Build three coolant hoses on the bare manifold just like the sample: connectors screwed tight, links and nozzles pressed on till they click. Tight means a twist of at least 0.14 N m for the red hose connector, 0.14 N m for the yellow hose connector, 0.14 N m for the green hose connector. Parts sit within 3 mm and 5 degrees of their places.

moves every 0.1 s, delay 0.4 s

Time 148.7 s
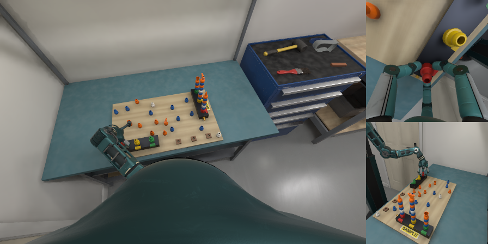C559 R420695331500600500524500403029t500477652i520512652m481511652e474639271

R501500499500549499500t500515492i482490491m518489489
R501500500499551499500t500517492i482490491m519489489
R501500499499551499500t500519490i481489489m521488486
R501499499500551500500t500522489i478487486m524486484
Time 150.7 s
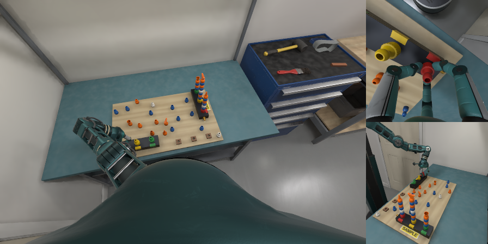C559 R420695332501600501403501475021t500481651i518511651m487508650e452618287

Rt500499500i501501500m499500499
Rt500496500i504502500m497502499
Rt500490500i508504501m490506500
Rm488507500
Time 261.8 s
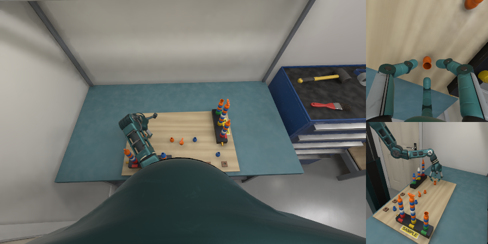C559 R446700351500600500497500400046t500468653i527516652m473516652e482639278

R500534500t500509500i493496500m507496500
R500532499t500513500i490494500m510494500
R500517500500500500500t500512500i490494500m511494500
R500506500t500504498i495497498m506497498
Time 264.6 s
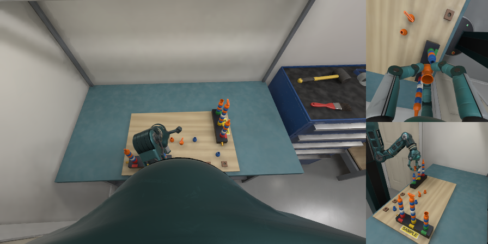C559 R478668315500600501482501402018t500484651i516509651m485509651e500647250

hold
hold
hold
R500512501t500528482i466480472m534480472
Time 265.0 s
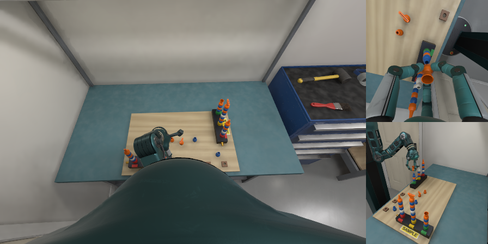C559 R479669314500600500482500402018t500484651i516509651m485509651e501647248

R499522502
R500523501
R500516500i466480472
R500512500i466480472
R500511500
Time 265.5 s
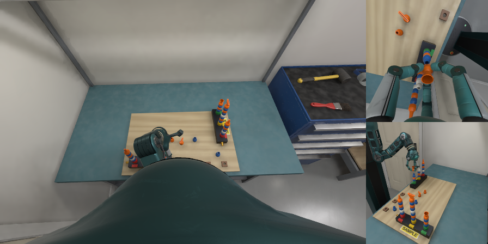C559 R478672314500600500482500402018t500484651i515509651m485509651e502647246

R500513500
R500515498499500500500
R501515498
R501514499
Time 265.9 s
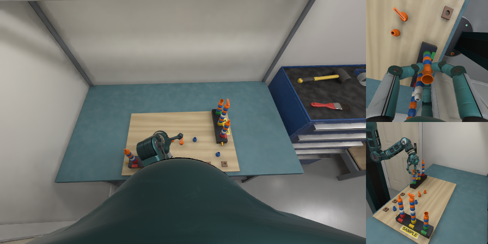C559 R478679314500600500482500402018t500484651i515509651m485509651e504647244

hold
hold
R500507499
R500501500499500500500
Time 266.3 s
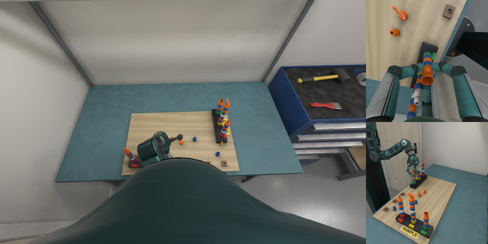C559 R478681315500600501482501402018t500484650i515509650m485509650e503647244

R500499501
R500498500
R500498500
hold
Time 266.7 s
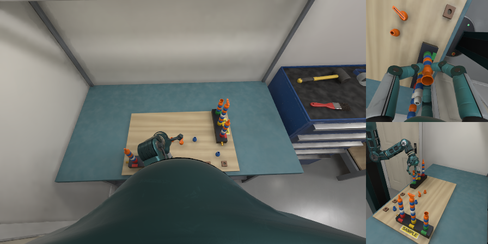C559 R478680315500600500482500402018t500484650i515509650m485509650e504648244

hold
R500500500t500515492i480489488m520489488
R500501500t500500499i499500500m501500500
Rt500499500i501500500m499500500
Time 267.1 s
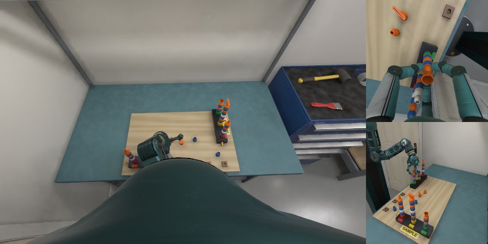C559 R478680314500600500482500402018t500484651i515509650m485509651e504647243

R500499500t500499500i501500500m499501500
R500491500t500499500i501501500m499501500
R500483501t500498500i501501500m499501500
R501477501500501500500t500490500i508505500m492504500
R504475502500502500500t500489501i509505501m491505501
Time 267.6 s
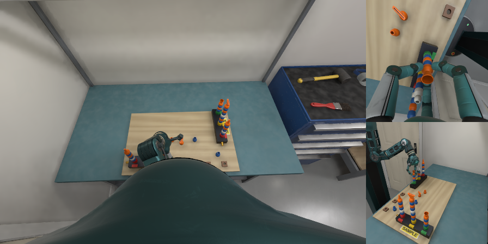C559 R478679314500600500482500402023t500481651i518510651m483510651e504647243

R511477508500505500500t500491501
R519482516500509500500
R530490524500514499500t500498500m498501500
R539498529499517499500t500499500i501501500
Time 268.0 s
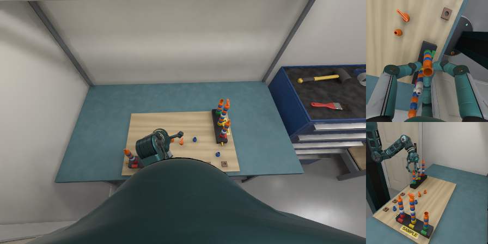C559 R479671314500600500481500402037t500473651i523514652m477513652e502647247

R546509530499518500500
R547520529500517500500
R544530527501516499500
R540536526501514499500
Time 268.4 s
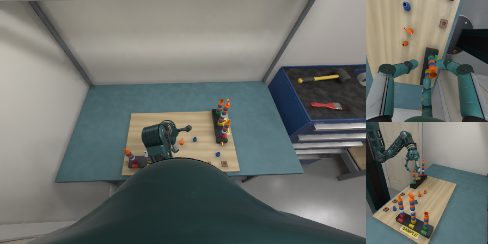C559 R490666323500600500463500407046t500469652i527515652m473516652e499647256

R535542526501511499500
R529545526501508499500
R522544524501506499500
R517540521501504499500
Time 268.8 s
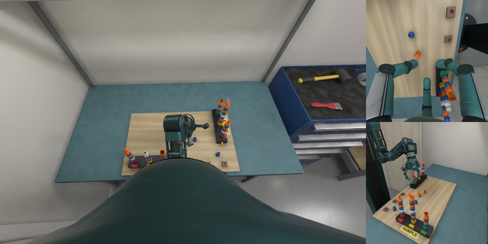C559 R508677335499600499443499418046t500469652i527516652m473516652e501646261

R511531515501503499500
R506521508
R502513503
R500508500
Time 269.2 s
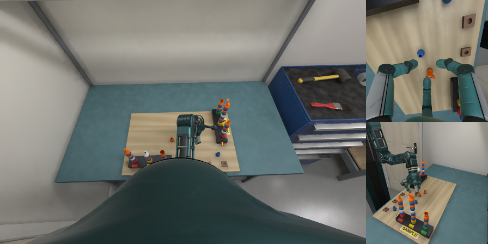C559 R518694344499600499436499423046t500469652i527516652m473516652e503645266

R499505500
hold
hold
hold
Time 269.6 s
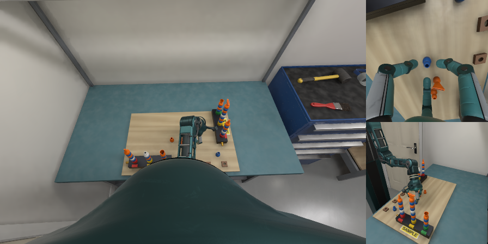C559 R520701347500600500435500424046t500469652i527516652m473516652e504645268

R500515500t500502500i498499500m502499500
R500529500t500507500i493496500m507496500
R500528499t500511500i490494500m510494500
R500516500t500511500i490494500m510494500
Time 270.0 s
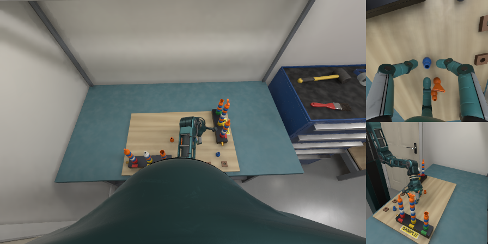C559 R520701347500600500435500424046t500469652i527516652m473516652e503645268

R500507500t500502500i497498499m503498499
Rt500512495i484491492m516491492
Rt500523488i471483481m528484481
Rt500530481i464479471m535480471
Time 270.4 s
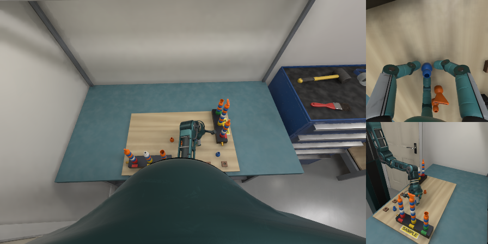C559 R520711347500600500435500424026t500479652i519511652m481511652e504645268

R500502499t500528482i466480472m534480472
R500501499
R499492498t500527483
R499482498
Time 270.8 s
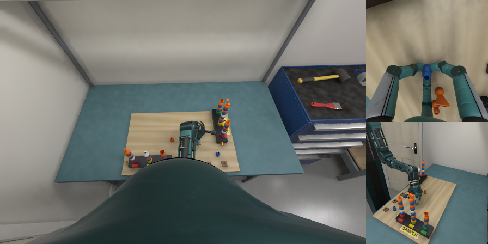C559 R520711347500600500435501424018t500482651i515509650m485509650e503645268

R498470499
R495463497500499500500
R484457491500495500500
R472454484499492500500
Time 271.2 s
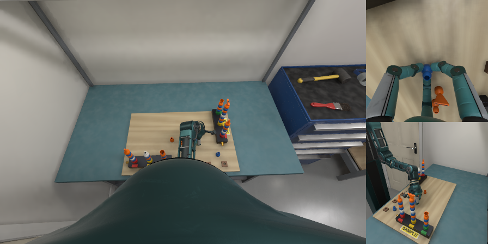C559 R520708347500600500435500424018t500483650i515509650m485509650e504645267

R462455477499489500500
R457457473499487500500
R455462470499485501500
R452465469499483501500
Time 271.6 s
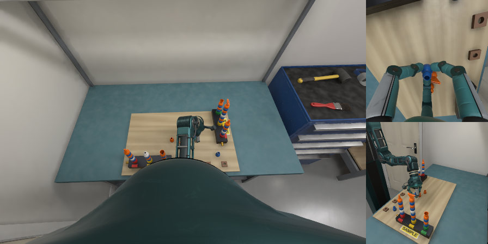C559 R514691343500600501439501421018t500483650i515509650m485509650e502646264

R450470468499481501500
R448473468499480500500
R443476469499478500500
R440479471499476501500
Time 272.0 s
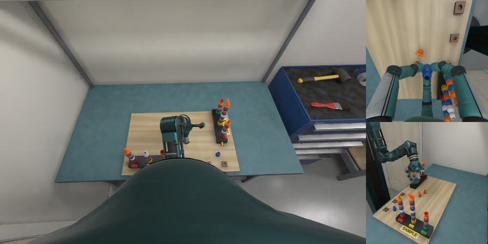C559 R496674332500600501457501410018t500483650i515509650m485509650e500647257

R442484476499477501500
R449489481499481501500
R467497489499488501500
R484503495499494501500
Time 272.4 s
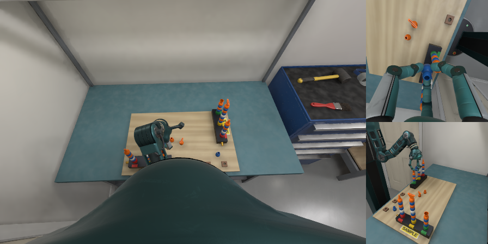C559 R473664319501600501486501401018t500483650i515509650m485509650e497647255

R495507499
R499507499
R500505500
hold
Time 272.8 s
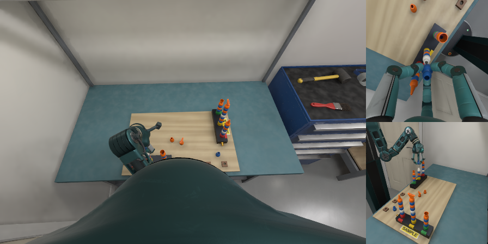C559 R459662313500600501505501400018t500483650i515509650m485509650e493646257

hold
hold
R500511500
R500521500
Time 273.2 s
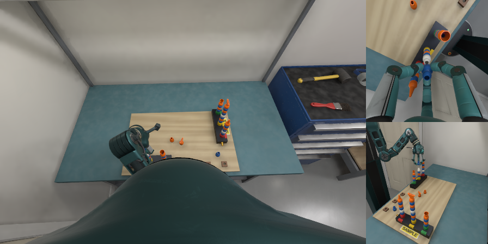C559 R458664313500600500506500400018t500483650i515509650m485509650e494647256

R500522499
R500516500
R500512500
R500511500
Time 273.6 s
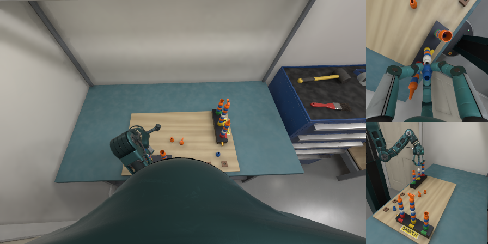C559 R458669313500600500505500400018t500483650i515509650m485509650e496647254

R500513499
R501515499499500499500
R501515498
R501514499
